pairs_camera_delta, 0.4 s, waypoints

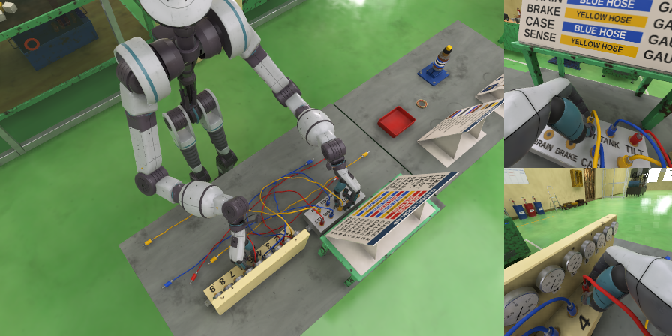R 5 386 1503, 50 62 61, -50 78 -39, 3, tips 21 41 153, 24 75 155, 8 54 87. L 392 161 1620, -24 86 45, -93 -33 13, 3, tips 22 -42 153, 24 -76 155, 9 -56 79. Base. Camera 1580, 0 -48 -88

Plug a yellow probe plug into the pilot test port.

R: position x=+3 y=-9 z=-19 rotation rx=+0.1 ry=+3.9 rz=+0.1 grip=-1 thumb thumb_x=+1 thumb_y=-1 thumb_z=+0 index index_x=+0 index_y=-2 index_z=+0 middle middle_x=+0 middle_y=+0 middle_z=+6 | L: position x=+1 y=-7 z=-19 grip=-3 thumb thumb_x=+1 thumb_y=-8 thumb_z=-2 index index_x=+1 index_y=+9 index_z=-3 middle middle_x=+0 middle_y=+1 middle_z=+10 | base forward=+0 left=+0 turn_left=+0.0
